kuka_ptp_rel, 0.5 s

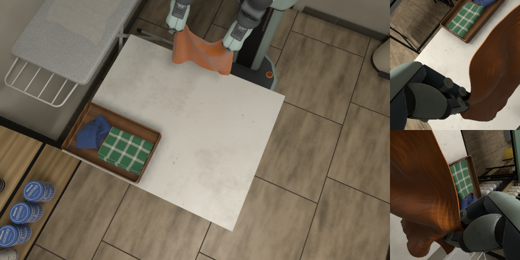R joints 158 24 52 114 73 -30 -30, 419 -195 346, -27 -34 -90, 94 9 -32, 0, tips 8 37 104, 20 37 104, 1 43 106, -8 36 47. L joints 145 13 71 102 60 -33 3, 413 -23 350, -34 -13 -93, -94 14 32, 0, tips 13 -38 105, 23 -41 105, 3 -40 104, -8 -36 47. Torso joints 760. Base. Camera 885 79 1065, -24 -11 -96, -41 91 -1

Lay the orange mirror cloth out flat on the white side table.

R: PTP_REL {A1 0.30, A2 -1.68, A3 2.14, A4 9.32, A5 1.36, A6 -5.85, A7 3.06}
R: GRIP(0.1)
L: PTP_REL {A1 -3.27, A2 1.73, A3 4.46, A4 7.62, A5 0.91, A6 -3.26, A7 6.79}
